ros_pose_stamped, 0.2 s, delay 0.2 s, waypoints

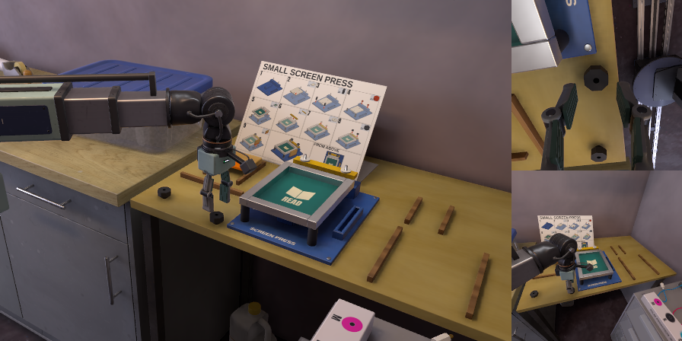R 423 -491 60, -1 0 -100, -99 12 1, 45. Base. Camera -400 -1052 644, 78 44 -45, 51 -86 4
pose: {position: {x: 0.4231, y: -0.4908, z: 0.0603}, orientation: {x: 0.662, y: -0.750, z: -0.003, w: 0.001}}
gripper: {position: 0.0447}
base: {forward: 0.0000, left: 0.0000, turn_left: 0.000}

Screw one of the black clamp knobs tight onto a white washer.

pose: {position: {x: 0.4231, y: -0.4908, z: 0.0343}, orientation: {x: 0.662, y: -0.749, z: -0.003, w: 0.001}}
base: {forward: 0.0000, left: -0.0004, turn_left: 0.000}
